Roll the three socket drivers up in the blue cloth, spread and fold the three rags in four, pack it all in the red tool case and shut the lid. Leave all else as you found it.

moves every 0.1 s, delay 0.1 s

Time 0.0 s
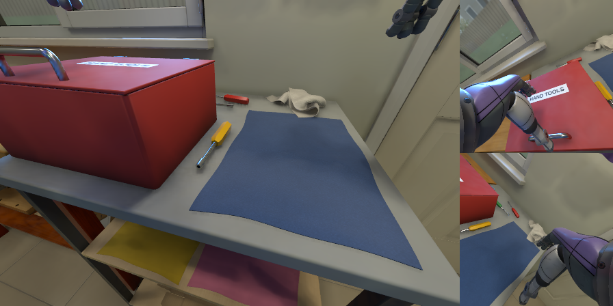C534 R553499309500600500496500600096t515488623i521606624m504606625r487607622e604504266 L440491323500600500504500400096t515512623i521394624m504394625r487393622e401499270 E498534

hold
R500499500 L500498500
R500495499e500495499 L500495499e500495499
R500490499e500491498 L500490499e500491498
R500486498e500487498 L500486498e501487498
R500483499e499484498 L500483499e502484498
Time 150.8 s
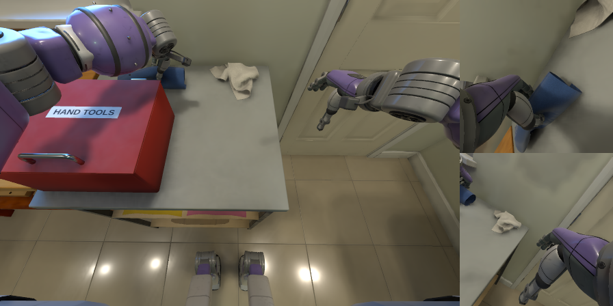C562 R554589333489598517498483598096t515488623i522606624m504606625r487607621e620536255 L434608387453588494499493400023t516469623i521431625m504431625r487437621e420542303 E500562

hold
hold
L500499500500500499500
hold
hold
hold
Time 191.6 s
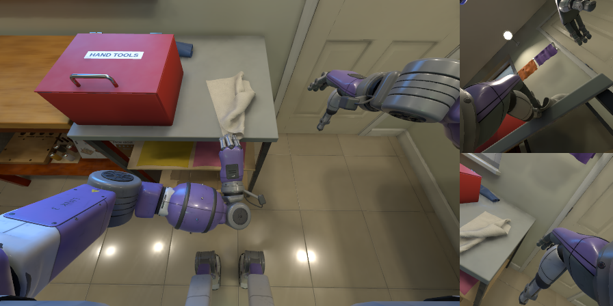C562 R554589333489598517498483598096t515488623i522606624m504606625r487607621e620536255 L499619325491534593503594466000t513458625i521448626m501450626r487453622e437593274 E500562

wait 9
L500501500
L500497500
L500493500e496502496
L499489501e493503493
L499485500e491504492
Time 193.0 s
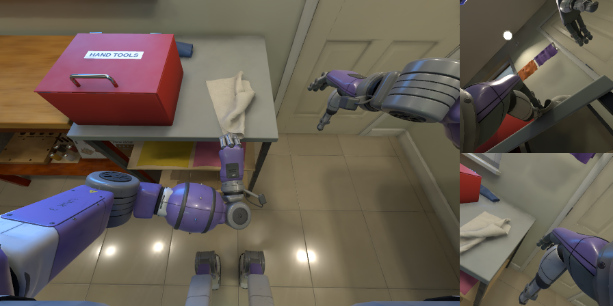C562 R554589333489598517498483598096t515488623i522606624m504606625r487607621e620536255 L499617325490535593503594465000t514457624i522448626m502452625r487453622e436593274 E500562

L499481502e490502493
L498477503499500500500e489502493
L497473506498500500500e488499495
L496470508497500499500
L496469510497500499500
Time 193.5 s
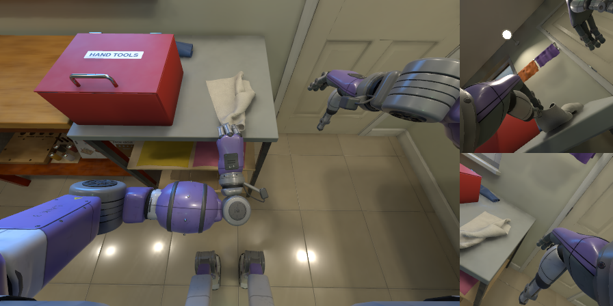C562 R554589333489598517498482598096t515488623i522606624m504606625r487607621e620537255 L498605327490537592504593463000t514457624i522448626m502452625r487453622e430594270 E500562

L496471511497500500500
L496475509497500500500
L497480507497500500500
L498488504
hold
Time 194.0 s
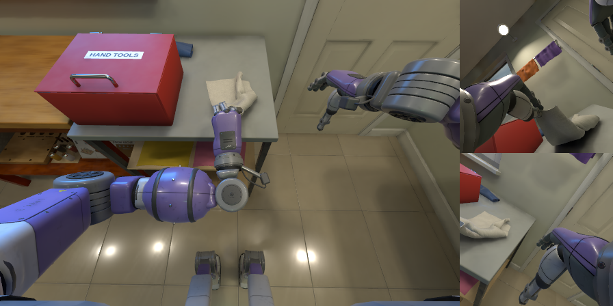C562 R554589333489598517498483598096t515488623i522606624m504606625r487607621e620536255 L496592332491542590504591458000t514457624i522448626m502452625r487453622e426590273 E500562

L500500500
hold
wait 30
L499492502499500499500e498495506
L498483505498500499500
L497476507497500500500
